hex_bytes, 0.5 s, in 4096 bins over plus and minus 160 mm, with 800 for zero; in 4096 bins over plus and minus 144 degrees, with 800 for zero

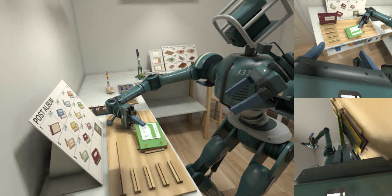R -39 407 712, 75 22 -62, -9 97 23, 4. L 239 204 478, -72 66 23, 27 -4 96, 110. Base. Camera 1269, -2 36 93, 100 4 0

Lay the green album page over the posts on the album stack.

7FD7FE7FB7FF7FE801953800800800800800800000800800800
